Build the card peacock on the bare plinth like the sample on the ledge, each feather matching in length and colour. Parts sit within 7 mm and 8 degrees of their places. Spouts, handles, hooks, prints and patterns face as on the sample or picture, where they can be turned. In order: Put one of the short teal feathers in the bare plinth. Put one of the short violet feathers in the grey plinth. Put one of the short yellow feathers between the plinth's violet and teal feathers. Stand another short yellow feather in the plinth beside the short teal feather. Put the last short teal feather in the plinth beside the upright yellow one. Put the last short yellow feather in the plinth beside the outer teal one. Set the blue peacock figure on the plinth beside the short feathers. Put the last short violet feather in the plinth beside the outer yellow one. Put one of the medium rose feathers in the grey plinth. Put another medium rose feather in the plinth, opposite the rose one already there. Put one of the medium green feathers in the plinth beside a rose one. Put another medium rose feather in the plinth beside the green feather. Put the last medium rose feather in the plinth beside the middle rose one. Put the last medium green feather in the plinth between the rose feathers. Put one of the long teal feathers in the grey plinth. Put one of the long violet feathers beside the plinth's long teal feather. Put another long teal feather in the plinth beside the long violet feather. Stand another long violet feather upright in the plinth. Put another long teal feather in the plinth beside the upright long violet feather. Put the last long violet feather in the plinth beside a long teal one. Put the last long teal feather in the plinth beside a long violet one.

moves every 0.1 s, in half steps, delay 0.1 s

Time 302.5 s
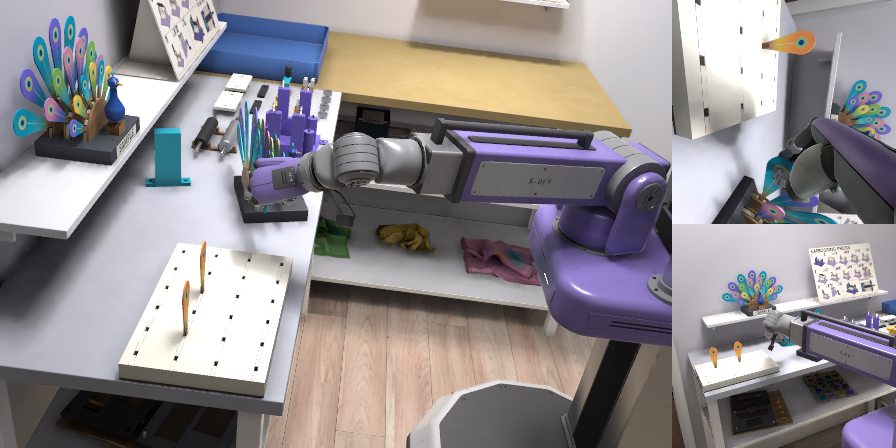C531 R486654525481566573404504471000t514541621i524554621m505553623r492528565l484531556e545619508

R498502510
R500502512
R500504512
R500502512
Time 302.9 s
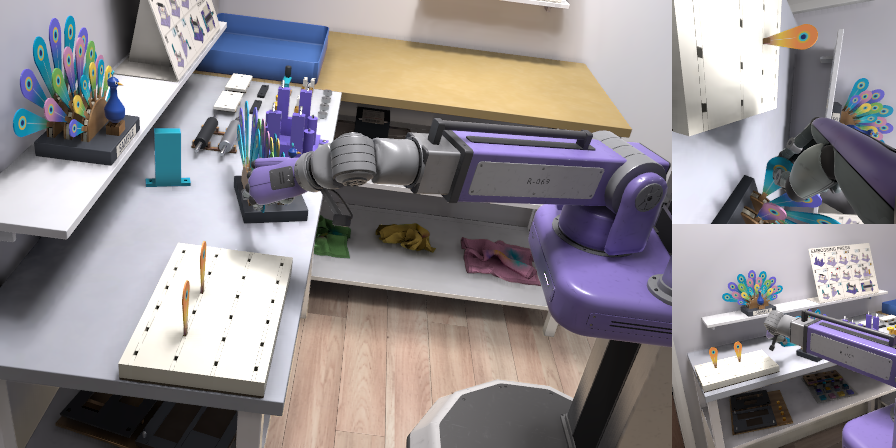C531 R486655527481566573404504471000t514541621i524554621m505553623r492528565l484531556e545620509

R500502512498500502500
R500502512
R498504512
R498504510
